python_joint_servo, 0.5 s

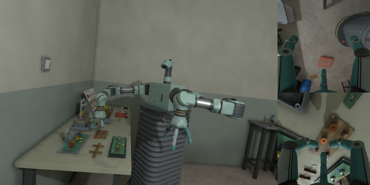R joints 82 29 -92 87 -128 101 56, 542 -142 45, 0 0 -100, -89 47 0, 33, tips 0 -25 132, 21 12 133, -21 12 132. L joints 74 90 -69 131 -125 114 -82, 301 423 150, 0 0 -100, 7 -100 0, 142, tips 0 82 147, 71 -41 147, -71 -41 147. Torso joints 342. Base. Camera 954 973 488, -55 -83 -11, -83 54 11
right.servo_j([1.424, 0.498, -1.603, 1.520, -2.238, 1.760, 0.971])
right.gripper.move(0.033)
right.move_thumb(0.000, -0.025, 0.132)
right.move_index(0.021, 0.012, 0.133)
right.move_middle(-0.021, 0.012, 0.132)
left.servo_j([1.296, 1.575, -1.211, 2.293, -2.174, 1.994, -1.438])
left.gripper.move(0.142)
left.move_thumb(0.000, 0.082, 0.147)
left.move_index(0.071, -0.041, 0.147)
left.move_middle(-0.071, -0.041, 0.147)
torso.move(0.342)
base.move(0.000, 0.000, 0.000)

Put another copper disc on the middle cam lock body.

right.servo_j([1.364, 0.490, -1.607, 1.498, -2.268, 1.702, 0.990])
right.move_index(0.021, 0.012, 0.132)
right.move_middle(-0.020, 0.011, 0.132)
base.move(0.000, 0.000, -0.001)
